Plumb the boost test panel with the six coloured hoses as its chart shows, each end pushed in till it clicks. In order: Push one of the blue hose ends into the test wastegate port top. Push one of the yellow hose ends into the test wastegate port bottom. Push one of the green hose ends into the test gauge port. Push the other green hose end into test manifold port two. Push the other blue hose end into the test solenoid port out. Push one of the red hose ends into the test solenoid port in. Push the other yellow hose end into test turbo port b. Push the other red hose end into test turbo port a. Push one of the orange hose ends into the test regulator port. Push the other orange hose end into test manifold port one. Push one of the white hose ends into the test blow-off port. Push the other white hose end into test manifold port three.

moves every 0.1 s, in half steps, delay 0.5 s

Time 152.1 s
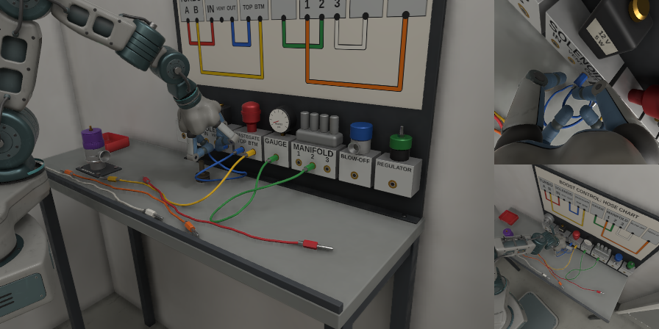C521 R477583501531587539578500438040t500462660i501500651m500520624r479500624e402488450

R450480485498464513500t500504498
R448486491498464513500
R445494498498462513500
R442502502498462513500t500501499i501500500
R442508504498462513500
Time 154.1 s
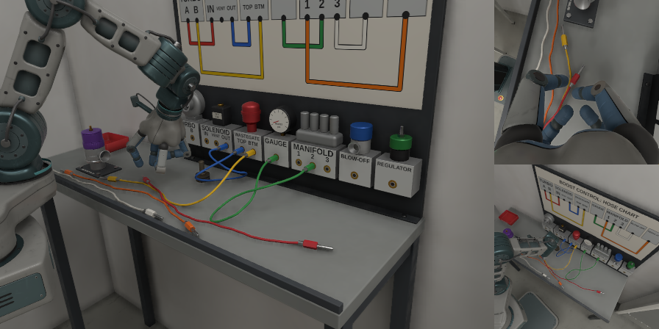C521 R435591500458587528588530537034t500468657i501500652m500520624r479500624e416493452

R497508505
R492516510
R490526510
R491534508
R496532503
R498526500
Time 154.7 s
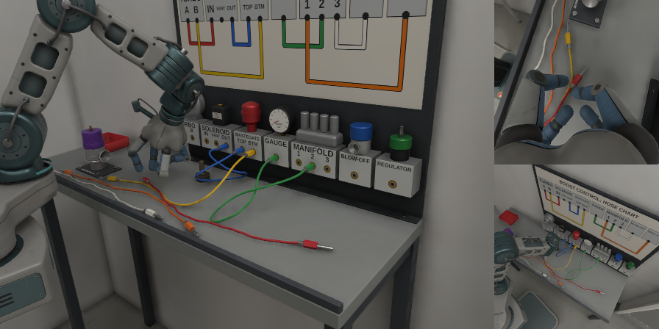C521 R434594500456586526586531541034t500468657i501500652m500520624r479500624e419495453

R500516500
R500510502
R499506508
R496504513
R497504517
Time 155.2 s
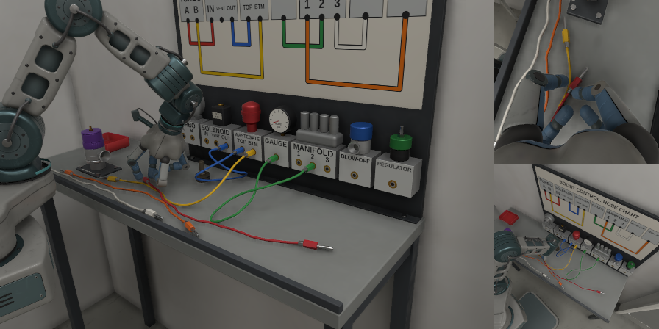C521 R432601502456586526586531541034t500468657i501500652m500520624r479500624e420497456

R499506514
hold
Ri503500502
R501504504i503500502
hold
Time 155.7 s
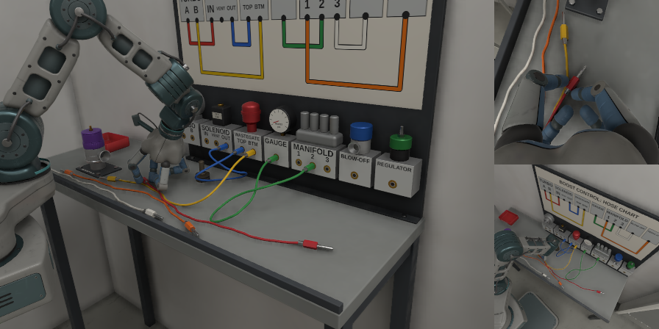C521 R432603503456586526586531541034t500468657i499500650m500520624r479500624e421498457

Rt500505502
hold
Rt500505502
Rt500505501
Rt500505501
Rt500505501
Rt500505501
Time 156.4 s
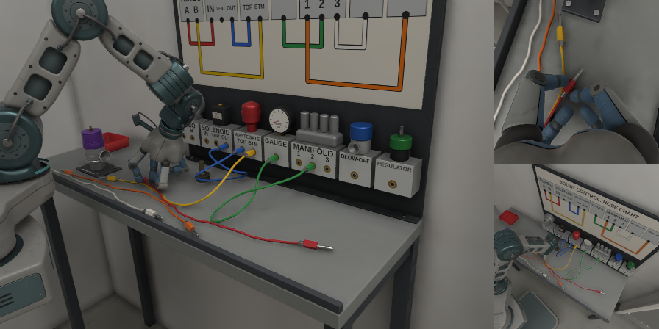C521 R432603505456586526586531541033t500468658i497500648m500520624r479500624e421499458

Rt500506500
Rt500509499
Rt500513496
Rt500515494
Rt500515494
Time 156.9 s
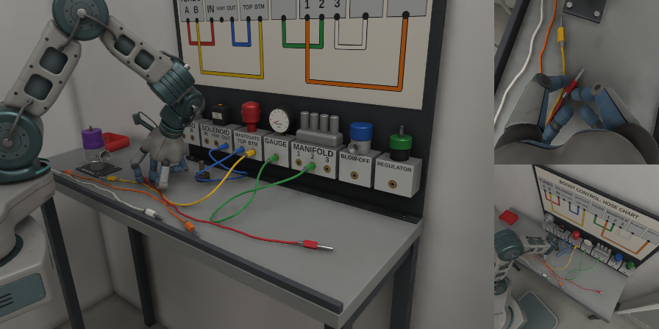C521 R432603504456586526585532541031t500471661i500500650m500520624r479500624e422499458

Rt500515494
Rt500515494
hold
R505508505
R505504505t500515494
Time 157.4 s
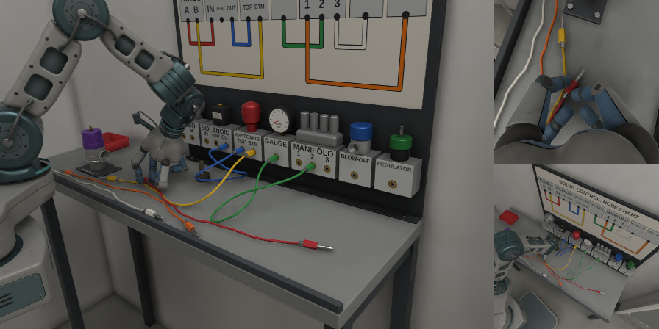C521 R431603504455586525585533541028t500473662i500500650m500520624r479500624e422499458

R505500505
R503494504
R502486502t500512496
R500478500t500513496
R500478500t500514495
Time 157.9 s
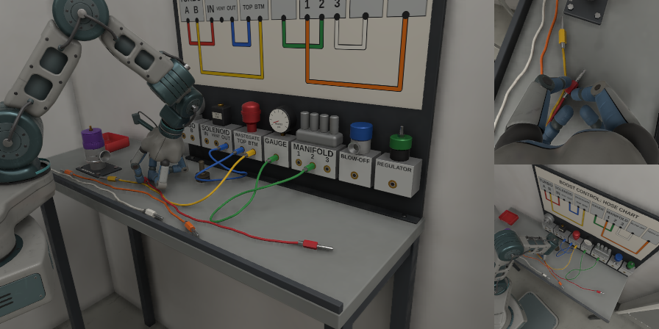C521 R431603504455586525585533541028t500474661i499500650m500520624r479500624e422499458

R500482500t500515494
R500490500
hold
hold
R500498500
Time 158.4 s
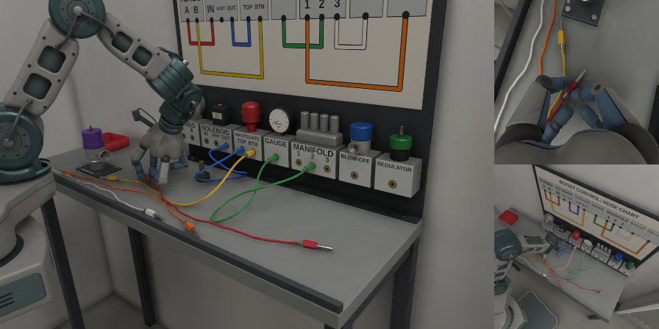C521 R432600505456586526586531541027t500475661i499500650m500520624r479500624e420497457

R502496500
R502490500
R500486500
R498482500500502500500
R500478500500508498500
R502472498499518496500
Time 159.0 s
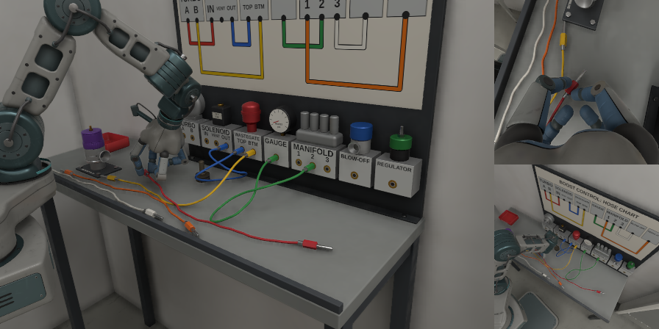C521 R432597505456586526586531541027t500475661i499500650m500520624r479500624e419496456

R502466498497528494500
R504464497497534492500
R509462496496536491500
R515462495497534492500
R521464494497534492500
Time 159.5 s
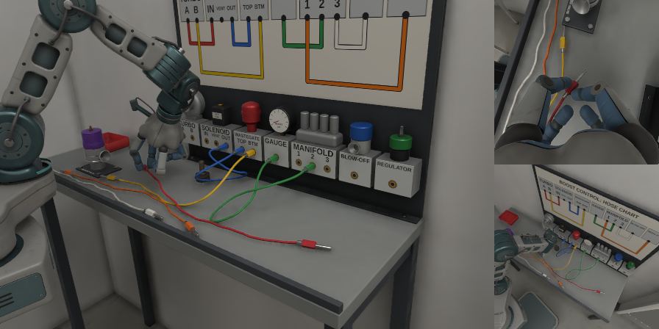C521 R432593505458587527587531539027t500475661i499500650m500520624r479500624e417494455

R529470493497536492500
R533476494496536491500
R538484495496534491500
R540492497496534491500
R540498499498536490500
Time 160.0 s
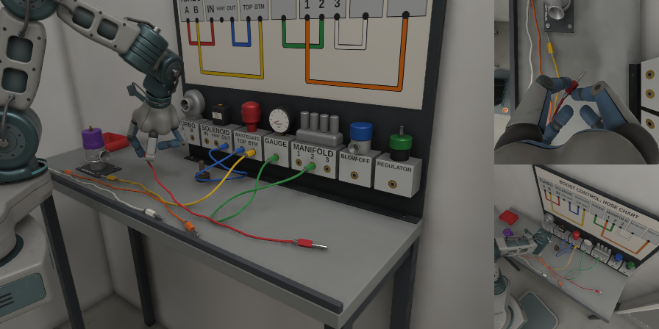C521 R434584504473590535596525510027t500475661i499500650m500520624r479500624e404488450

R541502501498536490500
R540506505496534491500
R538508509496534491500
R535510512496536491500
R531512515496536491500
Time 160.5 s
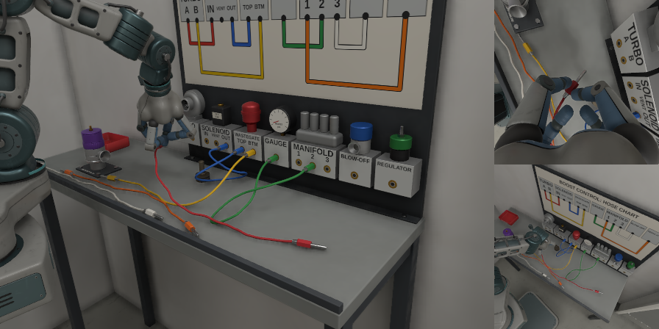C521 R444578503492592538596517478027t500475661i499500650m500520624r479500624e396486447

R523510516496534491500
R517508515499530492500
R510506510499520494500
R505504505
R503502504500504498500
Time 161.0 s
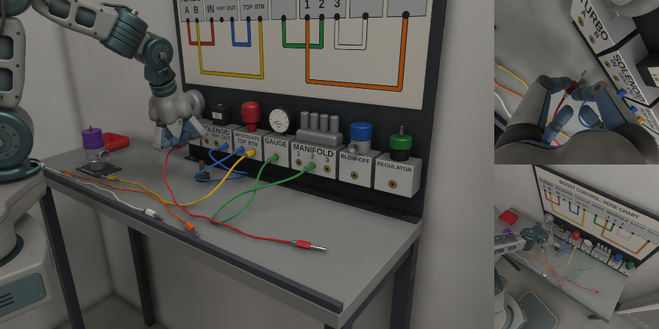C521 R455580505512593535585509448027t500475661i499500650m500520624r479500624e393486449

hold
R500500500
hold
hold
hold
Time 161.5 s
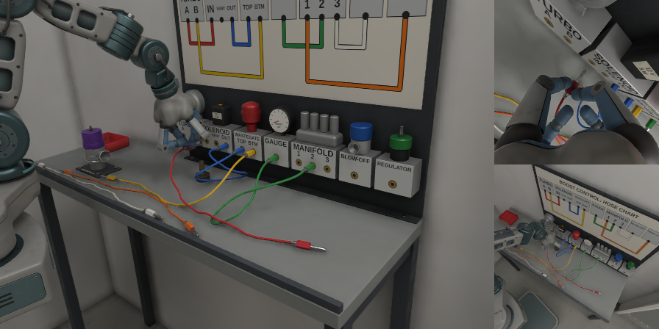C521 R460582508524593529572504430027t500475661i499500650m500520624r479500624e392487452

R500500500502498500500
R502500502504496497500
R504500501505494495500
R504500501507494495500
R504500499505494495500
R502500500505496495500
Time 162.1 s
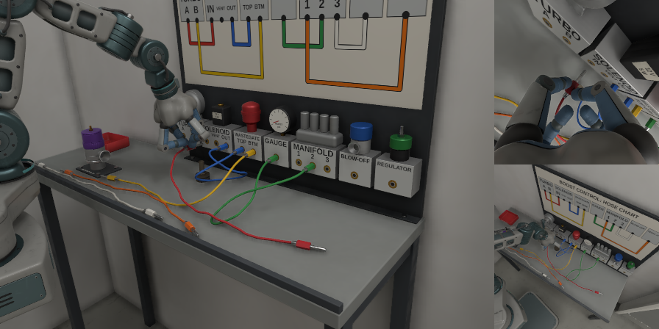C521 R460582508524592529571503430027t500475661i499500650m500520624r479500624e392487452

hold
R500500500
hold
hold
R502498502
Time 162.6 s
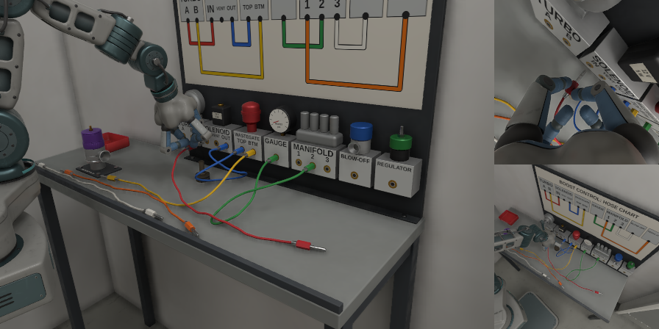C521 R461582508527590535575503434027t500475661i499500650m500520624r479500624e392487451

R505498505500498500500
R505500507
R503500506
hold
R500500500
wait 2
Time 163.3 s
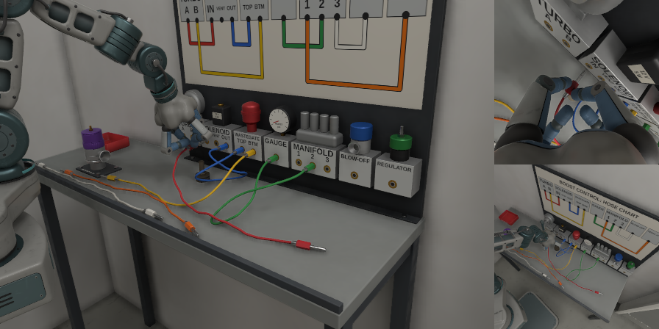C521 R461582509527589536575503434027t500475661i499500650m500520624r479500624e392487451

hold
R502500502502500500500
R505500503
R507500507
R508500509
R505500507
R505500505
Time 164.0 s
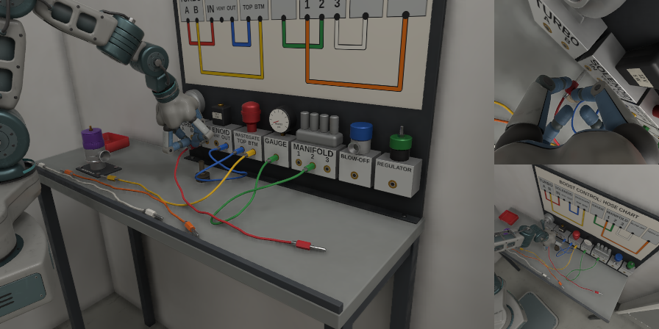C521 R462582510527589536576504435027t500475661i499500650m500520624r479500624e393487452

hold
hold
hold
R503498504502500498500
R505498507504500497500
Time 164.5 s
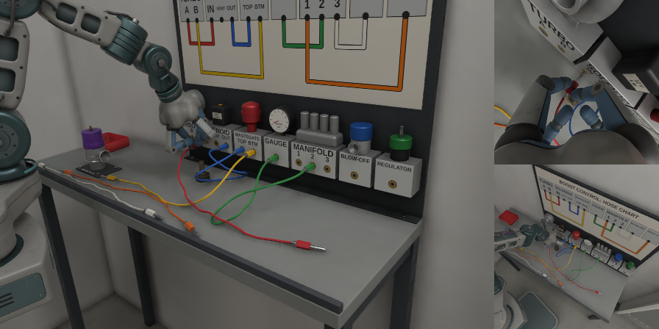C521 R463583511527589537576504435027t500475661i499500650m500520624r479500624e395488452

R508500509505500495500
R508500509509502492500
R510500510511502492500
R512498510509500492500
R509500506505500495500
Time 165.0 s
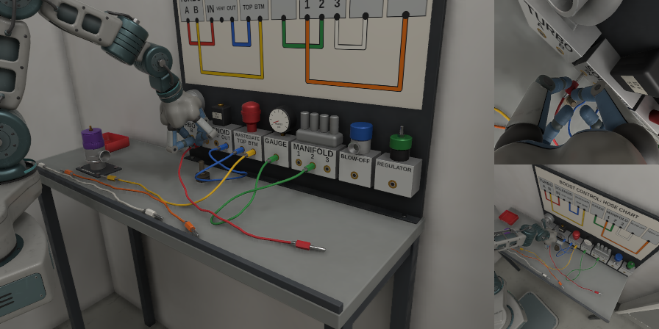C521 R464582512528588537576504435027t500475661i499500650m500520624r479500624e395488453

hold
hold
hold
Rt500495499i503500503
Ri504500503
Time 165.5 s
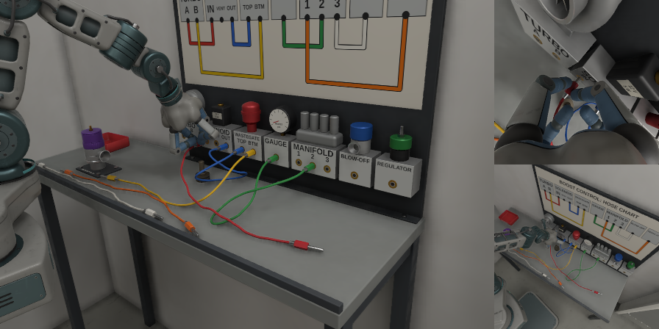C521 R465583514532584543576504435027t500475661i498500649m500520624r479500624e395488453

Rt500495499i505500504
Rt500495498i504500503
Rt500492500i501500500
R500500500t500492501i498500499
Rt500495501i498500498
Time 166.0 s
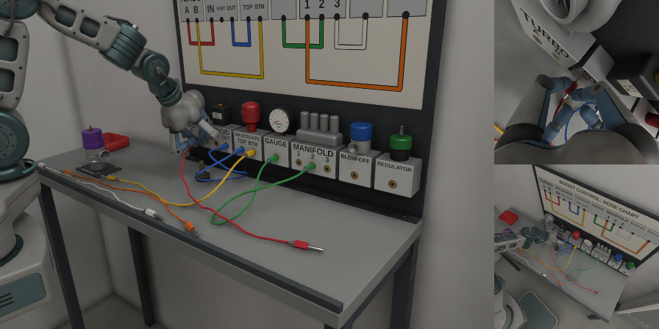C521 R466582514533584543576504435029t500473661i499500650m500520624r479500624e395488452

hold
Ri499500499
hold
hold
R499500496
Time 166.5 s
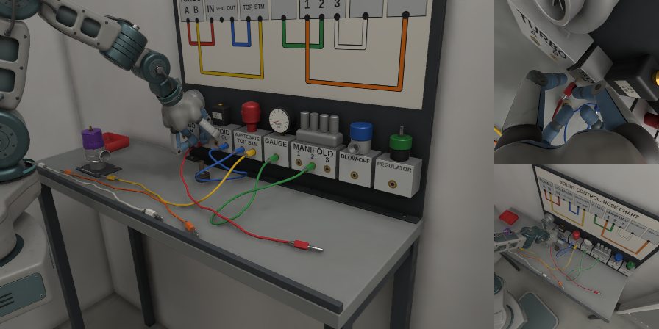C521 R466582515533584543576504435039t500463660i502500652m500520624r479500624e395488453

R497502494498498500500
R492502489496498503500t500501500
R485504486496496503500t500503499
R483504485496496503500
R483504487496496503500i500500501
R486504492496496503500
R491504496
R495502497i499500500
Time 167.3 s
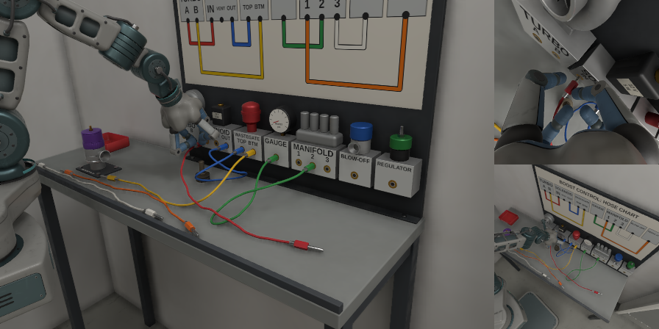C521 R465583513532585543576504435039t500462660i501500651m500520624r479500624e395488452

Ri498500498
Ri497500497
Ri497500496
Rt500513498i498500498
Rt500509503i500500501
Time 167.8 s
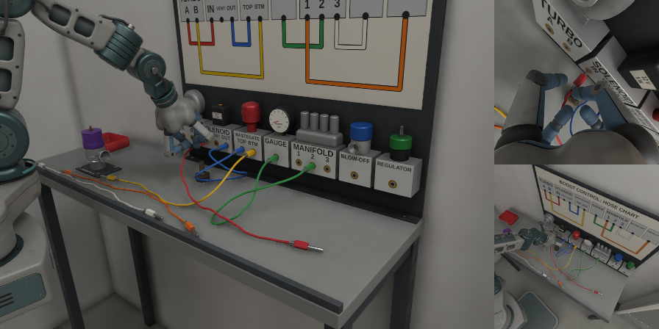C521 R462584510529586541578503438037t500465659i502500652m500520624r479500624e393487451

Rt500509502i502500502
Rt500512500i502500502
Rt500516496i504500503
Ri505500504
Rt500518494i506500505
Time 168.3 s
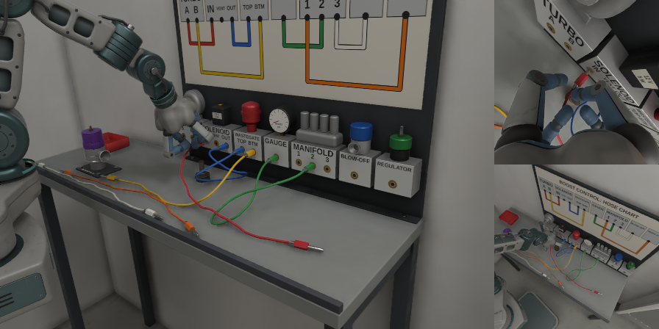C521 R461584510529586541578503438034t500467659i499500649m500520624r479500624e393487451

Rt500520493i507500505
Rt500521491i509500505
Rt500526487i510500505
Rt500527485i511500505
hold
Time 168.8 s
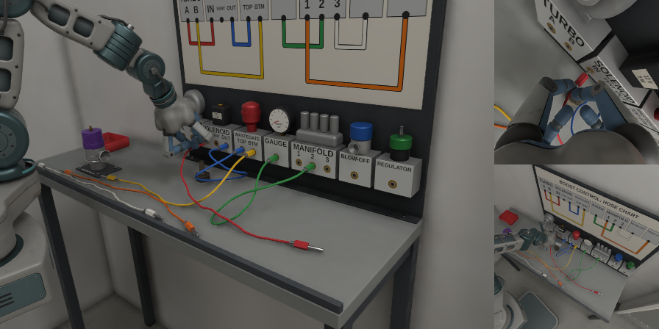C521 R461584510529586541578503438021t500480661i500500650m500520624r479500624e393487451

hold
R503498504
R505496507
R510496512500500500500
R515496518
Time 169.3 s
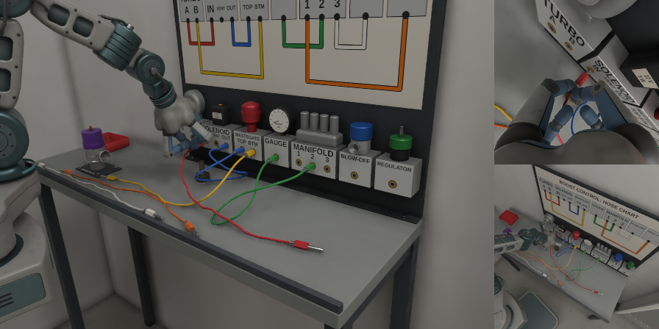C521 R461584510529586541578503438020t500482662i500500651m500520624r479500624e393487451

R520498523t500515492i502500502
R525498526t500521488i503500504e513510516
R525498528t500526485i505500505
R523498524i508500506
Ri513500508
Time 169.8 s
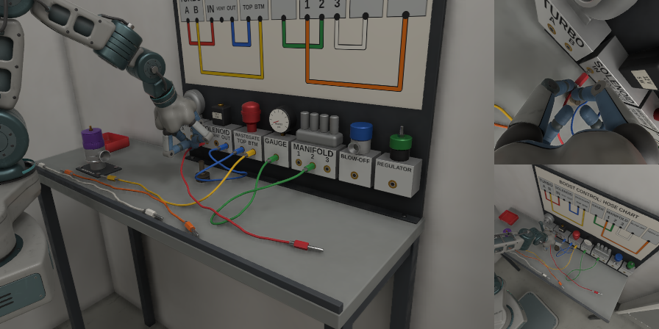C521 R461584511528587541578503438020t500482662i500500650m500520624r479500624e393487451

Ri515500509
R510498508
R503498504
R500498498
R497498496
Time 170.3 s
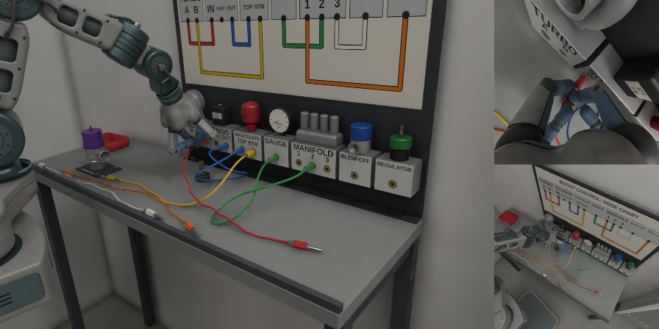C521 R464583514527587540579504439020t500481661i496500647m500520624r479500624e396489454

R497498496
hold
hold
Rt500491498i506500505
Ri507500505
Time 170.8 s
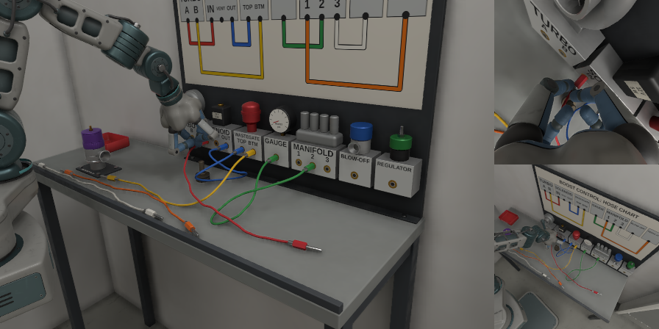C521 R464583513528587541579503438020t500481661i497500648m500520624r479500624e395488453

Rt500491498i508500506
Rt500489498i509500506
Rt500487501
Rt500490502i504500503
Rt500495502i501500501
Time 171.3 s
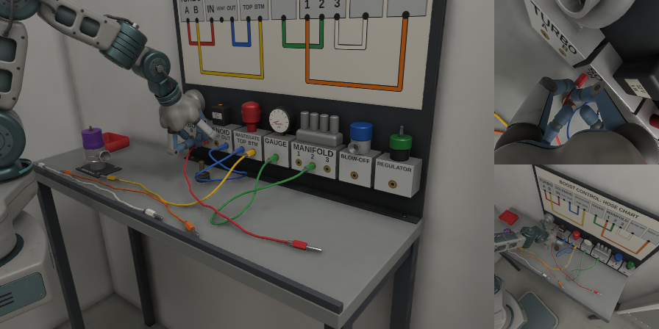C521 R463583513529587541578503438023t500479660i499500649m500520624r479500624e394488453

Ri498500499
Ri496500496
Rt500501500i494500495
Ri494500495
Ri494500495
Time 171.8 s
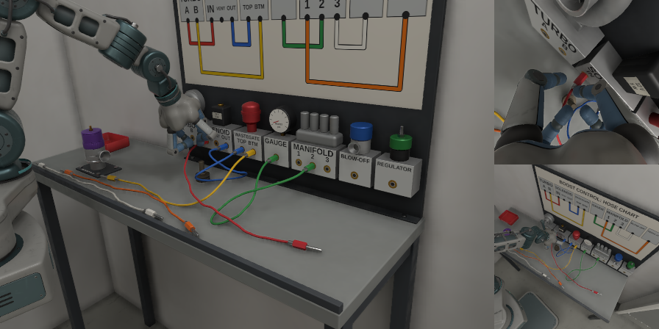C521 R463583512529586541578503438040t500462660i504500654m500520624r479500624e394488452

Ri497500498
R497496496i500500501
R495490493i504500504
R490482490500498500500t500502499
R483476485498492502500t500503499
R474474482499480504500t500504498
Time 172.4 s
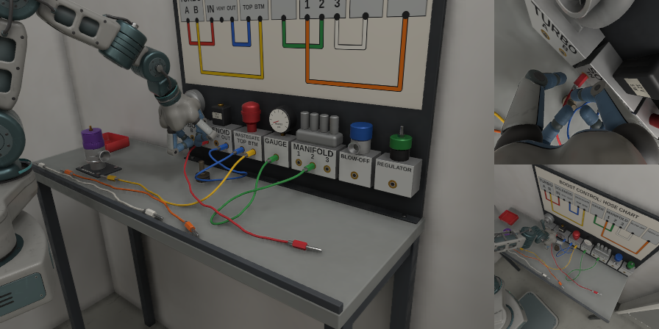C521 R463583513529586541578503438039t500462660i498500648m500520624r479500624e394488453

R470476481497470507500
R465480486497464507500t500502499i501500500
R459484489495460507500
R456488494495460507500
R457494496497462509500
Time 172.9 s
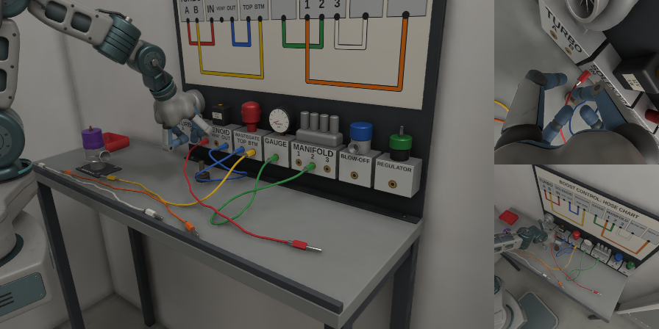C521 R460579510526587542581504441037t500464659i501500651m500520624r479500624e391487450

R455496498497462509500
R453498500495460507500
R454500502495460507500
R456504504497462509500
R456506504497462509500
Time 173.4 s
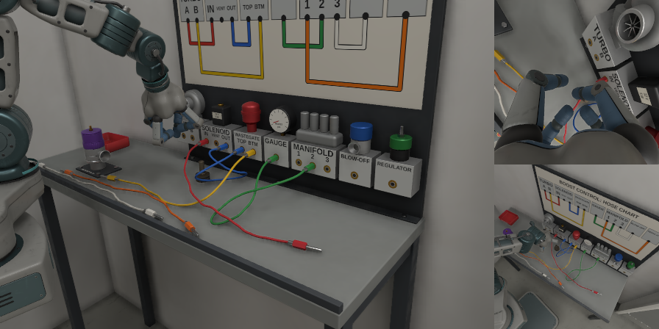C521 R449575507507589545595507471035t500467658i501500652m500520624r479500624e390485447

R456508506495462507500
R454510506495462507500
R455512508497462507500
R457514508497462509500
R459518509496462509500
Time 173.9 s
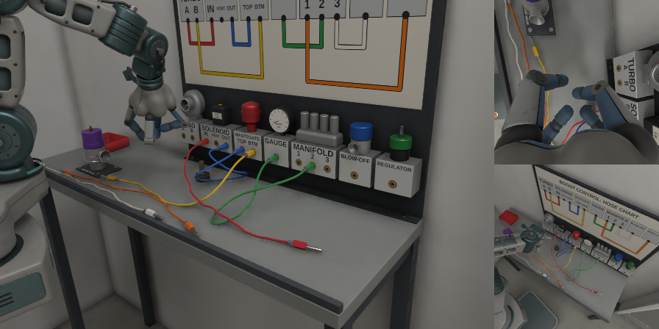C521 R436575508486590540599513506035t500467658i502500652m500520624r479500624e393486447

R461522509495462507500
R461524509497462507500
R463528509497462507500
R467532508497462507500
R473536509497462507500
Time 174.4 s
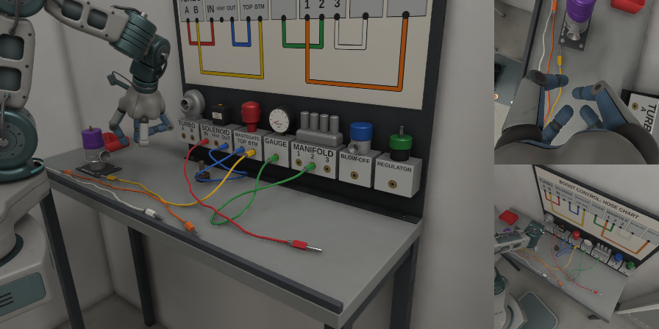C521 R424578509468590529590520539035t500467658i502500652m500520624r479500624e398487451

R477538506497462507500e524532542
R487538506497464507500
R491532504497468507500
R496522501499478504500
R500512500
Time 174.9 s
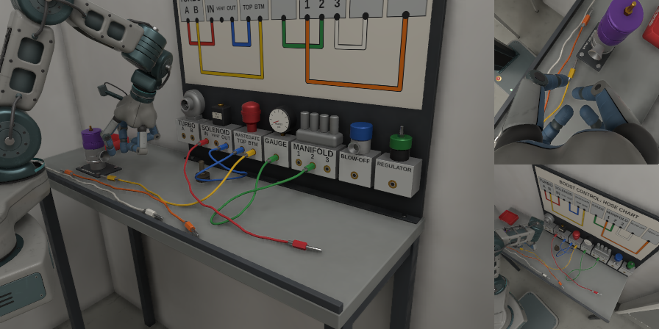C521 R414585511455588512569526567035t500467658i502500652m500520624r479500624e405491459

R500504500500498500500
hold
hold
R491506504
R481516509
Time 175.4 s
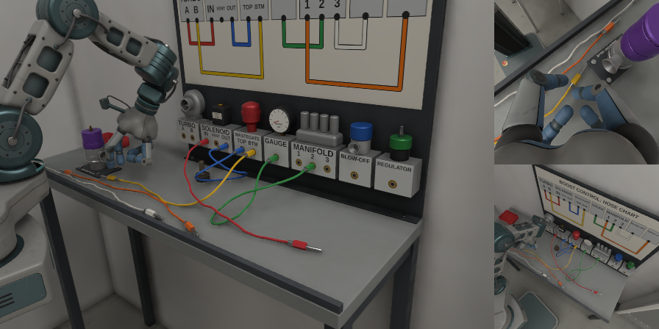C521 R411593512449586497547531583035t500467658i502500652m500520624r479500624e411498468

R476526512500500498500
R478534512
R485534507
R494530503
R500520500
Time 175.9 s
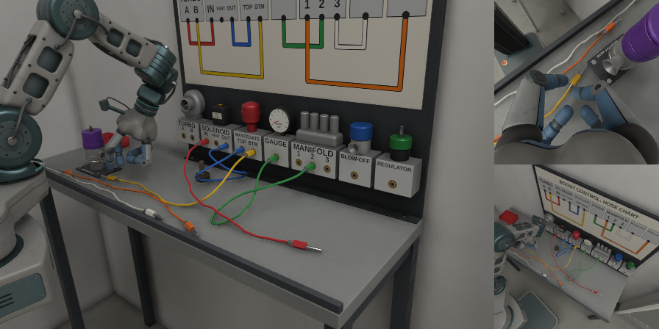C521 R409595512449586496547531583035t500467658i502500652m500520624r479500624e411499469

R500512500
hold
R500506500
hold
hold
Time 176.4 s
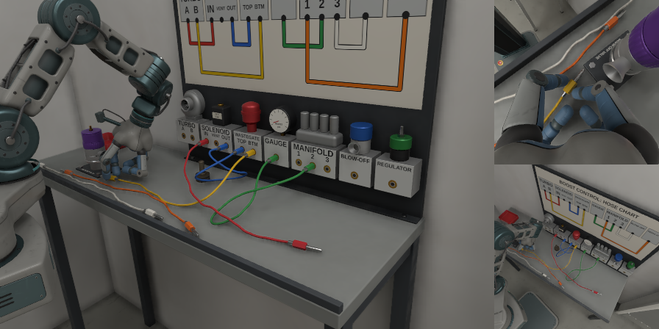C521 R406603514450586496547531583035t500467658i502500652m500520624r479500624e410501473

Rt500505502
hold
Rt500505502
Rt500505501
Rt500505501
Rt500505501
Rt500506500
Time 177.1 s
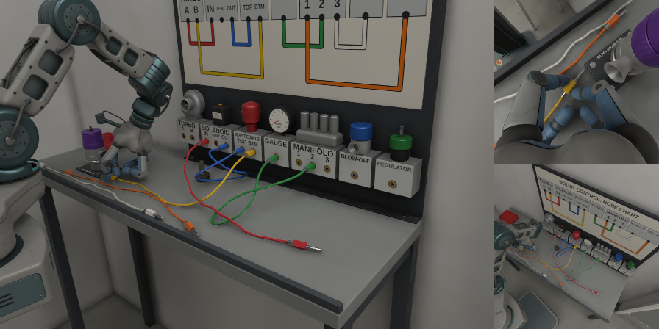C521 R405603514450586496547531583033t500469659i502500651m500520624r479500624e410502473

Rt500509499
Rt500511497
hold
Rt500508497
hold
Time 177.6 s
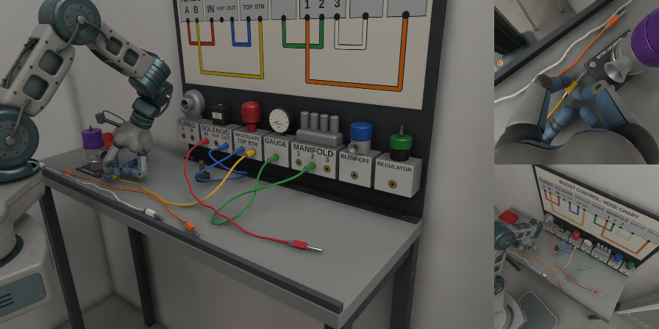C521 R406603514450586496547531583028t500473662i502500652m500520624r479500624e410502473

hold
hold
hold
hold
hold
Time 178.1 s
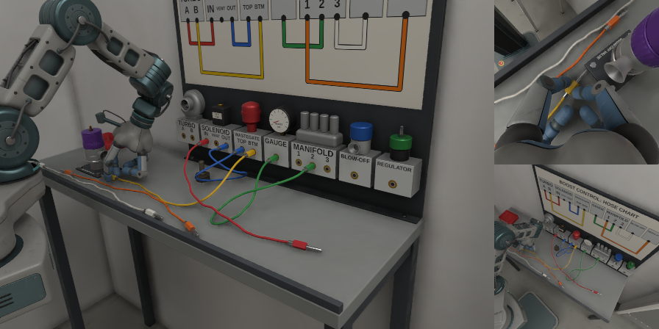C521 R405603514449586495546532583028t500474662i502500652m500520624r479500624e411502473

R500506502
R500502502t500508498
R500498502
R500490502
R500482500500504500500
R502476498500508498500
R504472497501518496500
R504468497501530496500
R508464497499536496500
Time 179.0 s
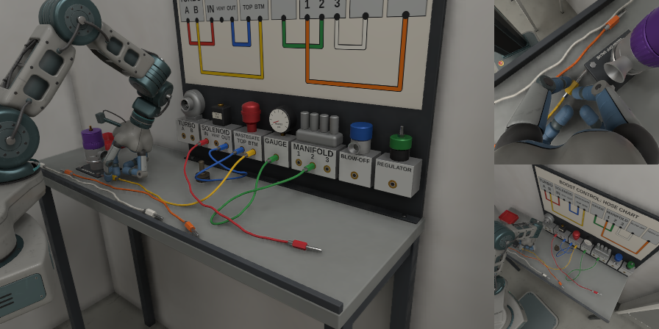C521 R405603514450586496547531583027t500474662i502500652m500520624r479500624e410502473

R511462496499536494500
R515462495499536494500
R519464494499536494500
R525466493499536494500
R528470495499538494500
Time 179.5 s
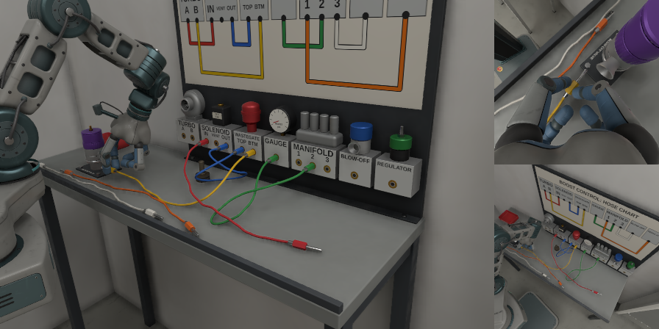C521 R406596514452587503558530576027t500474662i502500652m500520624r479500624e407497468

R530472495501538494500
R533476494501536494500
R536480496499536494500
R538484495499536494500
R538486495499536494500
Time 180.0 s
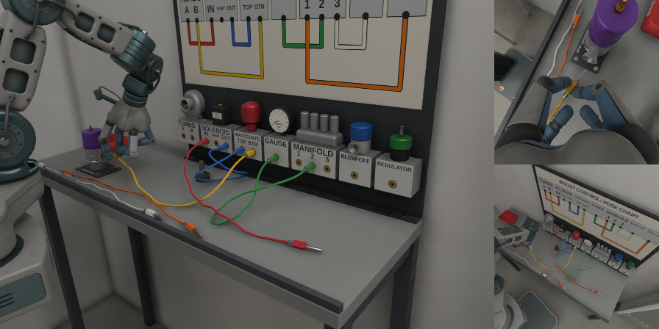C521 R411587513460590517582526551027t500474662i502500652m500520624r479500624e400490458

R540488497499538492500
R540492499499538492500
R540496499501536494500
R540498499501536494500
R541500501499536492500
